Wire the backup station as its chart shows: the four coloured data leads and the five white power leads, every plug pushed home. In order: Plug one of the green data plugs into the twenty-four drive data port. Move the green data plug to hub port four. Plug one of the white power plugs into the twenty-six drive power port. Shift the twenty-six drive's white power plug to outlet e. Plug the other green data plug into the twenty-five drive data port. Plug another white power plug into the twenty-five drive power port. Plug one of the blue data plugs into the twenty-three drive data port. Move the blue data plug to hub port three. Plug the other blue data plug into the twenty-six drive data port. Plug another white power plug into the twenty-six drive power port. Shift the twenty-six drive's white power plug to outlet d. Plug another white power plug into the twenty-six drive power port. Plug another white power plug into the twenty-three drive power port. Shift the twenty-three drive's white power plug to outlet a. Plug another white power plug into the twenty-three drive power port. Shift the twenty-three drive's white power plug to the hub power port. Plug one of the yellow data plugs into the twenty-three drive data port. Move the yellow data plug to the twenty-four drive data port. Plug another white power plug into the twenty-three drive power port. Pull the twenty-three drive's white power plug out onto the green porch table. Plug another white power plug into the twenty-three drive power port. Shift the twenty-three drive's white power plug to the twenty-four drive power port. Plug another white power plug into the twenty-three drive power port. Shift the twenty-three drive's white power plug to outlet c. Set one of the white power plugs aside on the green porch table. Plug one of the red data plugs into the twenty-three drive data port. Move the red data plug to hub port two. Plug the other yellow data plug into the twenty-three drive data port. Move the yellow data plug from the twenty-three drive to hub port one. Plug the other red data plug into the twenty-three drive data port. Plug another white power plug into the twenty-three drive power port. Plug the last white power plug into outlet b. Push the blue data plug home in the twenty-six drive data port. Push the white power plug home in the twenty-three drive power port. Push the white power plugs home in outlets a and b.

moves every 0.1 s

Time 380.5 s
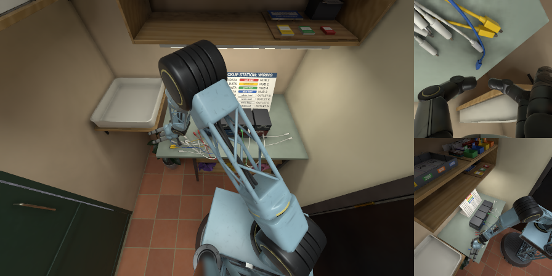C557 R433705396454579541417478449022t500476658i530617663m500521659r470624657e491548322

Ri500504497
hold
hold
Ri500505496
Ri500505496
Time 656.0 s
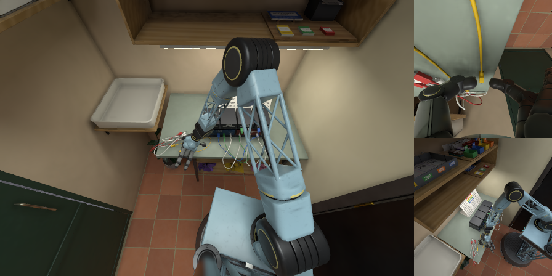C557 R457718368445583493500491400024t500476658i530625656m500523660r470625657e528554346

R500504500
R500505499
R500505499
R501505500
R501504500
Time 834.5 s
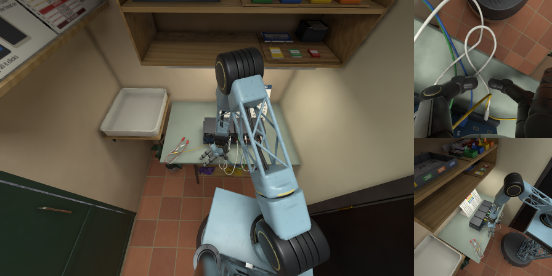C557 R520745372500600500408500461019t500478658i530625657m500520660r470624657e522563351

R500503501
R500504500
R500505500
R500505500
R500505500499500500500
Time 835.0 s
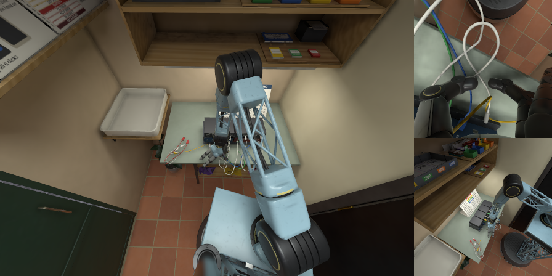C557 R519747372500600501408500461019t500478657i530625657m500520660r470624657e522564351

R500506499t500499501
R500499500500500500500
hold
Rt500499502
hold
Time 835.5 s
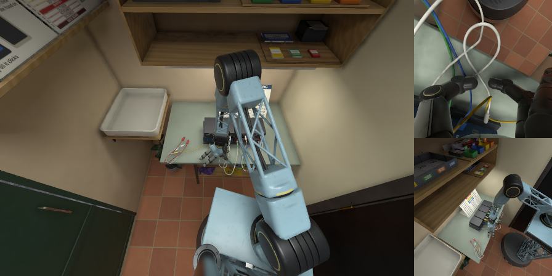C557 R520747372500600500408500461019t500478658i530625657m500520660r470624657e521564351

hold
hold
R499498501t500499501
R498495502
R497495505
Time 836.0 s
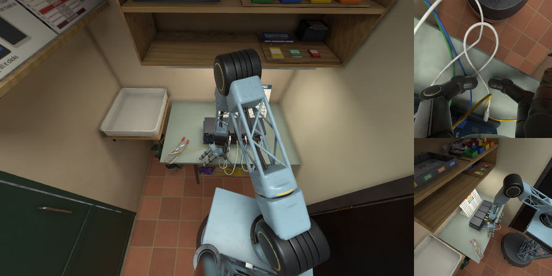C557 R519745372500600500408500461020t500477658i530625657m500520660r470624657e521564351

R497498507
hold
R499500502
hold
hold
hold
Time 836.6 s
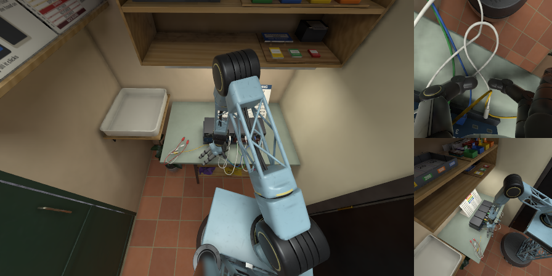C557 R518745374500600500408500461020t500477659i530625657m500520660r470624657e520564350

R500501500
R500502501t500500499
R500503501
R501504500
R501504500
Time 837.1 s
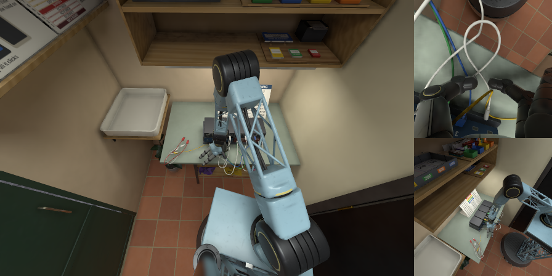C557 R518747375500600500408500461019t500478657i530625657m500520660r470624657e520565351

R500504500
R500499500
Rt500500501
hold
hold
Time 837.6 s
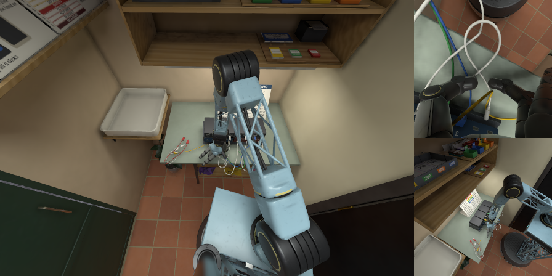C557 R518746375500600500408500461019t500478657i530625657m500520660r470624657e520565351

Rt500500501
hold
Rt500502500m500498500
R500501499t500505500m500495500
hold
Rt500503499i500499501m500495498r500499501
R500500500t500499500i500500499m500499500r500501500
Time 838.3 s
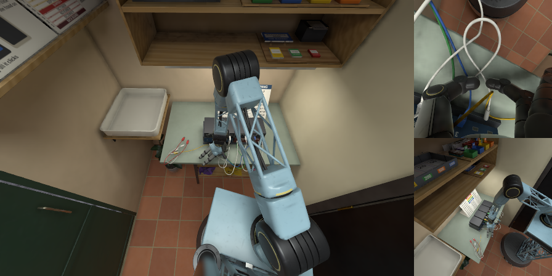C557 R518746374500600500408500461010t500482657i530624657m500515659r470624657e520565351

Rt500499500
Rt500504498i500498501m500492497r500496503
R500501500t500501500i500503497m500500501r500499500
Rr500502498
Rt500500501i500505496m500504502r500503497
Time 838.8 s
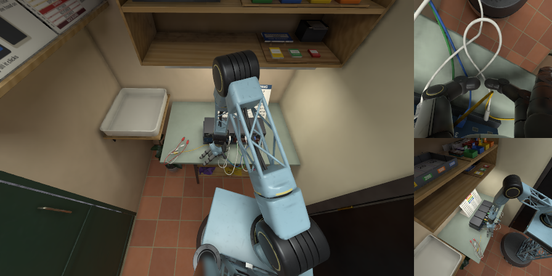C557 R518747374500600500408500461008t500483657i530620661m500514660r470620661e520565351

Rt500500501i500505496
Ri500505496r500505496
Ri500503497r500505496
Rt500500501r500508493
Rr500504496
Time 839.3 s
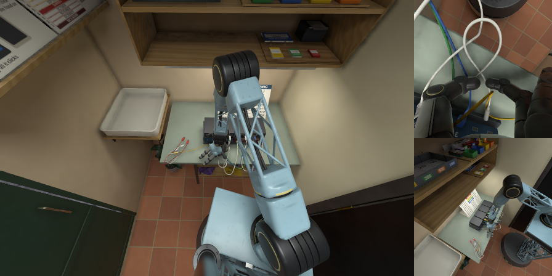C557 R518747374500600500408500461009t500483658i530622659m500515660r470624657e520565351

Ri500503497
hold
Rt500503500i500503497m500497500
Rt500505500m500495500
Rm500495500
Rt500505500m500495500
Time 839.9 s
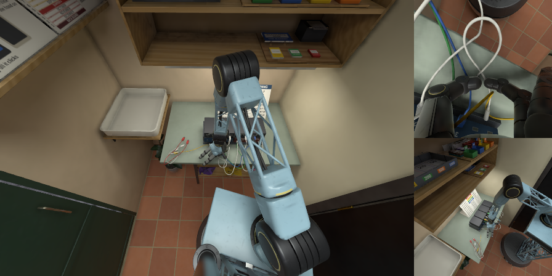C557 R518747374500600500408500461002t500486658i530621660m500511660r470625656e520565351

Rt500504500m500495500
Rt500504500m500495500
Rt500505500m500494500
R500501500t500505499
Rt500505499
Rt500502498m500496498r500500501
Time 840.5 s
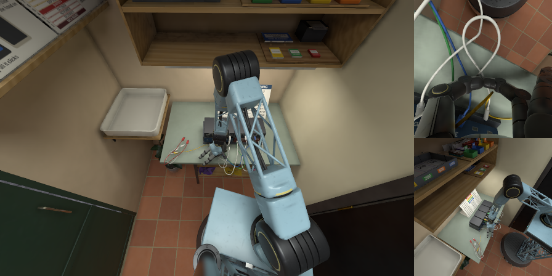C557 R518747375500600500408500461000t500489660i530621660m500508662r470625656e520565351

Rt500505496i500502498m500492495r500496503
Rt500507494i500498502m500488492r500493506
Rt500508494i500494505m500486491r500490509
R500499500t500507495m500487492r500494504
R500495500t500503497i500499501m500494495r500497502
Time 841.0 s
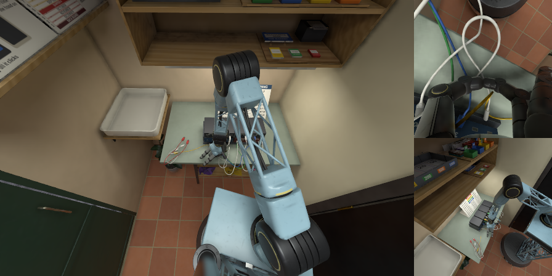C557 R518747374500600500408500461000t500490658i530616664m500507661r470615665e520565351

R501493500t500496499i500505495m500503498r500502499
R501492500t500492500i500509492m500509500r500511491
R499492501m500508500
R494495506i500509492
R492499508i500505496
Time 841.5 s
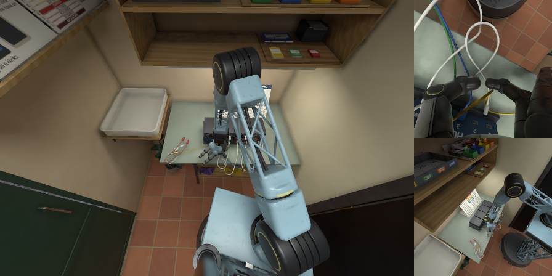C557 R517743375500600500408500461009t500483658i530621660m500515660r470623658e519562349

R495505506i500505496
R498507502i500502498
R500505500
hold
Ri500502498
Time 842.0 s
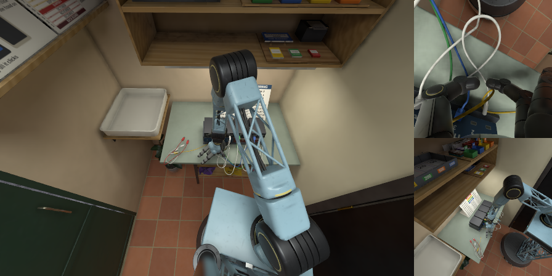C557 R516745377500600500408500461011t500482658i530623659m500516660r470624657e518564350

hold
Ri500503497
R498500501
R497501501
R497502501
R499503500
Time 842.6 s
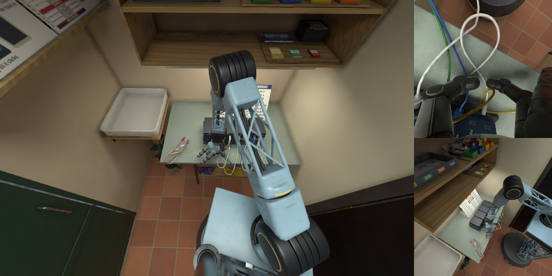C557 R515745377500600500408500461011t500482658i530622659m500516660r470624657e517564350

R500504500
R500504500
R500504500
R500504500
R500504499
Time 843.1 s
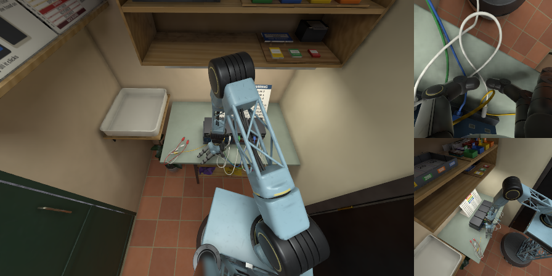C557 R515747377500600500408500461011t500481658i530622659m500516660r470624657e517566351

R500500500
R500499500
hold
hold
hold
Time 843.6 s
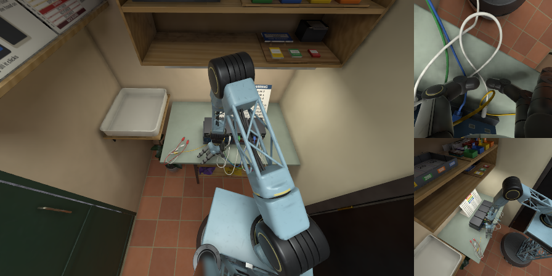C557 R515747377500600500408500461011t500481658i530622659m500516660r470624657e517566351

hold
Rt500501500i500502498
Rt500504500m500496500
Rt500505500m500495500
Rt500505500i500503497
Rt500505500m500495500
Rm500495500
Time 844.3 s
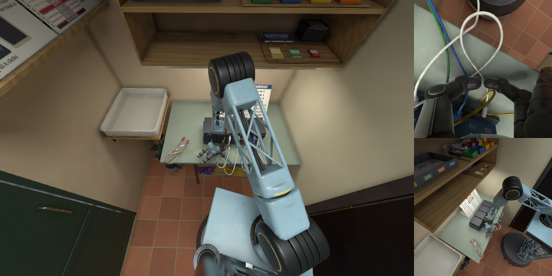C557 R515747377500600500408500461004t500485658i530621660m500511660r470624657e517566351

Rt500504499m500495500
Rt500505499m500495500
Rm500495500
R499500499t500502498m500497498
Rt500505497i500501499m500493496r500495504
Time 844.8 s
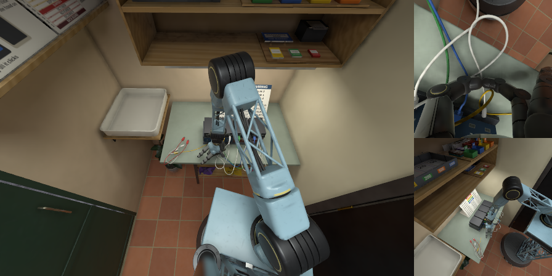C557 R515747377500600500408500461000t500488659i530621661m500506661r470624657e517566350

R500501500t500508496i500497503m500489493r500493506
Rt500508496i500493505m500488493r500493506
R500500500i500492506r500492506
Ri500492506r500492506
Ri500492505r500492506
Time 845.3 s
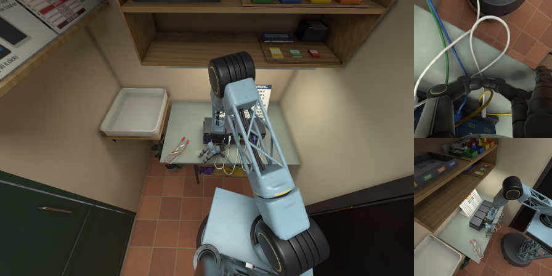C557 R515747377500600500408500461000t500488658i530614666m500506660r470615665e517566351

Ri500492505r500492505
Ri500495503r500492505
R501501501500500499500i500492505r500492505
Ri500492505r500492505
Ri500492505r500492505
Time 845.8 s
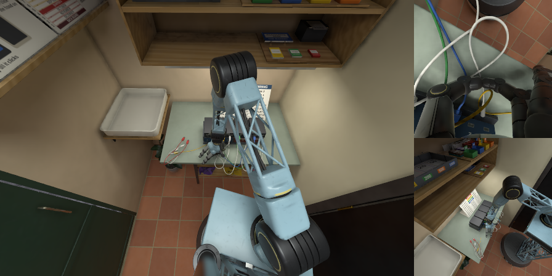C557 R514746377499600500408499460000t500488658i530609669m500506660r470611668e518565351

R502502500r500492505
Ri500493504r500492505
R500500500500500500500r500492505
R501498501500500499500r500492505
R503497501i500493504r500492505
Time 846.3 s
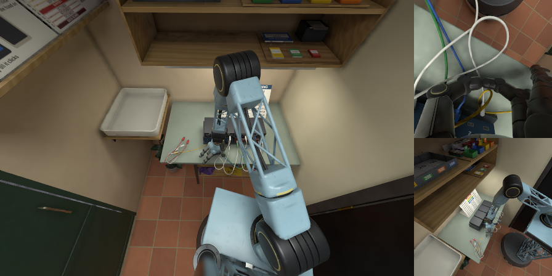C557 R514746377498600499408498460000t500488658i530605671m500506660r470606671e520565351

R502493500501500497500i500494503r500493504
R501488500
R500489500t500506496i500496502m500490494
Rt500507496i500496502m500488493r500498501
hold
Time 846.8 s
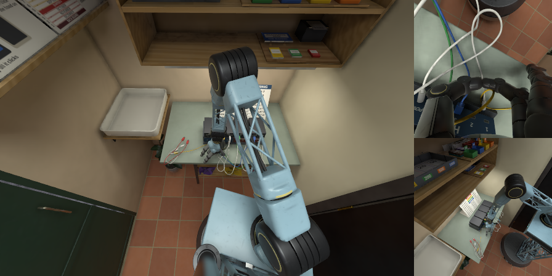C557 R515742377500600500408500460000t500488658i530599675m500506660r470599675e517561348

Rt500506497i500497501m500490495
Rt500503498m500494497r500498500
Rr500499500
R500501500499500502500i500501499
R499503501498500504500t500504498i500502499
